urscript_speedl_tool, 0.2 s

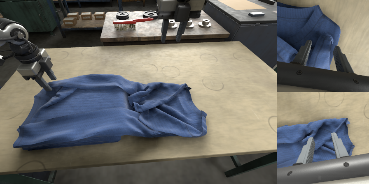R 107 203 417, -1 99 17, 100 -1 8, 39. L -354 370 375, -1 100 5, -8 -5 100, 50. Base. Head 0 49. Camera 1255, 0 75 66, 100 0 0

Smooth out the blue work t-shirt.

speedl(in_tool([0.000, 0.000, 0.000, 0.00, 0.00, 0.00]), a=5) # right
rq_move(165) # right
speedl(in_tool([-0.001, 0.000, 0.017, 0.00, 0.00, 0.00]), a=5) # left
rq_move(138) # left
set_base([0.000, 0.000, 0.00])
set_head([0.00, 0.00])
